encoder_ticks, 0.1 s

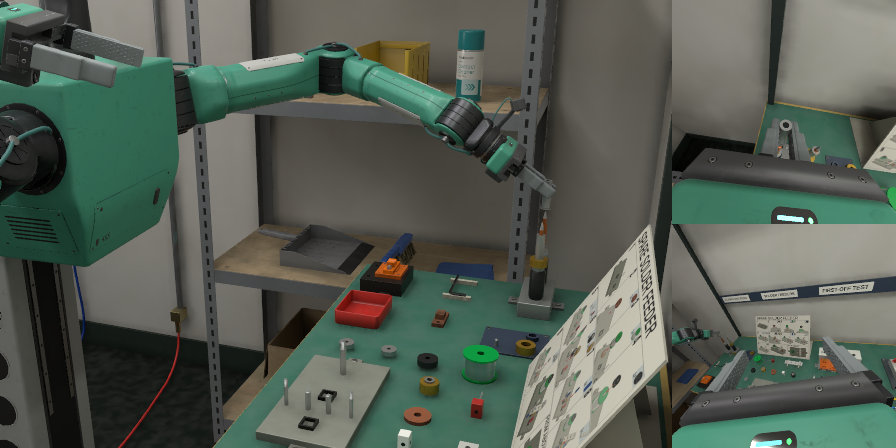R joints 32 69 39 137 -88 89 31, 385 -382 530, 91 31 -28, 31 -95 -3, 110. L joints 100 54 -108 90 -131 39 59, 804 360 223, 82 -3 -57, -4 -100 0, 14. Torso joints 611. Base. Camera 819 -1051 622, -28 90 -33, 96 29 0
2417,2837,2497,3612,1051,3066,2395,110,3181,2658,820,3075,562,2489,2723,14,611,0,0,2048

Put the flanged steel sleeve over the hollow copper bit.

2417,2837,2497,3612,1051,3066,2395,110,3179,2657,819,3074,565,2489,2722,0,611,0,0,2048
